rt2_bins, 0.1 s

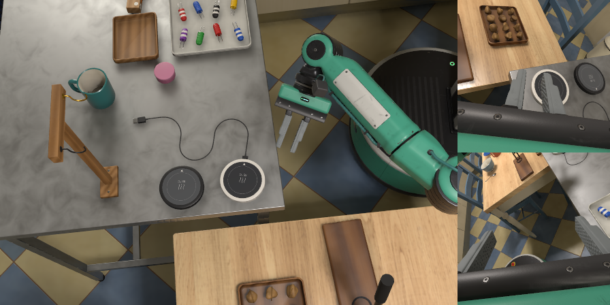R 596 -17 1108, -19 85 -50, 93 0 -36, 110. L 577 496 1015, 30 78 -55, 95 -26 15, 22. Camera 606 928 2011, 9 -38 -92, -99 -8 -6

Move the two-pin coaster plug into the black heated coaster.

0 128 128 128 128 128 128 0 135 124 130 130 129 131 205
